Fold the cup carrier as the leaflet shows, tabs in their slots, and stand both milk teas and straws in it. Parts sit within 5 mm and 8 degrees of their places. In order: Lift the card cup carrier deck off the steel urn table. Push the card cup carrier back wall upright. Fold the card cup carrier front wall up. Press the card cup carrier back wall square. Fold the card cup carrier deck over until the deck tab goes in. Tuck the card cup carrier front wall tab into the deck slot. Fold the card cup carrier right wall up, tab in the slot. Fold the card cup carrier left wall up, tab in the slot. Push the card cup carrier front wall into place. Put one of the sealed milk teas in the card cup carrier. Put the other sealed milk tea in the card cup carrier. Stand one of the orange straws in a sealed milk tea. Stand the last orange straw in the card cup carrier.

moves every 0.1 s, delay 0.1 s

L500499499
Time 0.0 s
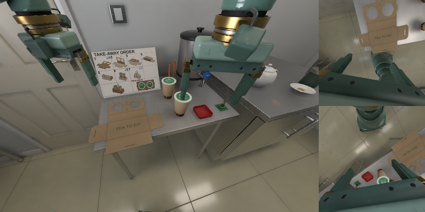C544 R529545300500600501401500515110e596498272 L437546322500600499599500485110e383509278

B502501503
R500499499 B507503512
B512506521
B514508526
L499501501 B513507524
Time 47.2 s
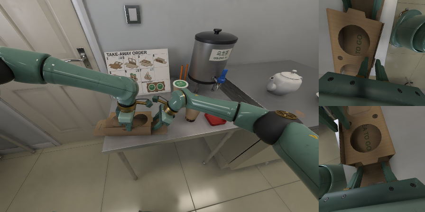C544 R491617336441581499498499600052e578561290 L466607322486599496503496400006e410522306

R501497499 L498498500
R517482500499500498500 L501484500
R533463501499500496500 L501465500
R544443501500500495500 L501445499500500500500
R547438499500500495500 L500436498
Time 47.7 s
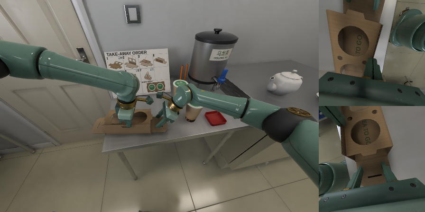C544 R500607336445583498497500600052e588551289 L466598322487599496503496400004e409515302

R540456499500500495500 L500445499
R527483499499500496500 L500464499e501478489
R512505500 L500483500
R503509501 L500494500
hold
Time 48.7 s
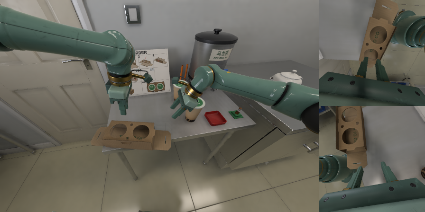C544 R515596336450587499498500600052e595544287 L467580319486599496501496400024e408507298

L504539467500505500500
L503539470500505500500
L502535476500504500500
L502529485
L501524492
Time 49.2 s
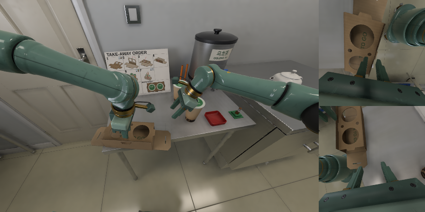C544 R515595336450587498498500600052e595544287 L468599305485599497493496400024e410515303

L500520497
L500517499500501499500
L500510500
L500503500500500500500
hold
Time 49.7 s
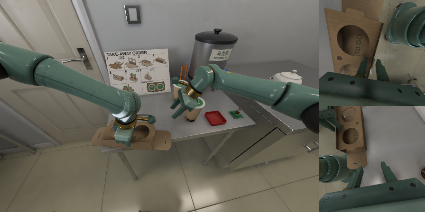C544 R515596336450587498498500600052e595544287 L468608304486599497493496400024e411520305

L500500499500500500476
hold
hold
hold
hold
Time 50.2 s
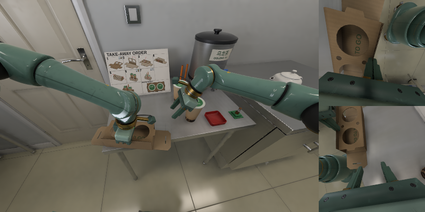C544 R515596336450587498498500600052e595544287 L468608304486599497493496400001e411520306

hold
L499494502
L499488505500499500500
L498478515500497500500
L496470525500495500500
R500502500 L495464531500494500500
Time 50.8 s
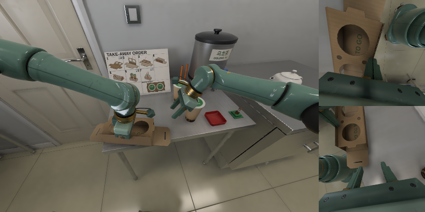C544 R514596336450587498498500600052e595544287 L467600310486599497497496400001e409516303

R500504500 L495460531500494500500
R500505500500499500500 L497460524500495500500
R501505501 L498462514
R501505501 L499469506
R500504500 L500477501
